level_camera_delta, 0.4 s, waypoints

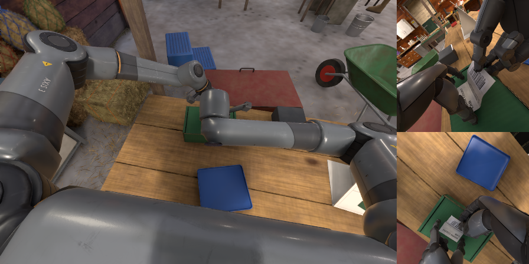R 72 493 342, 10 59 80, -4 80 -59, 0, tips 17 47 121, 24 57 123, 6 58 123, -13 41 58. L 78 542 410, -1 100 -7, -100 0 7, 61, tips 17 6 124, 28 -99 124, 6 -43 75, -13 -40 67. Base. Head 9 59. Camera 634, 0 86 52, 100 0 0

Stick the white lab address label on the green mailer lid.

R499495498500500500500t504523488i499488495m500489494r500500500 L499506500500500500499t500499500i500500501m500500500r500500500 B500500500
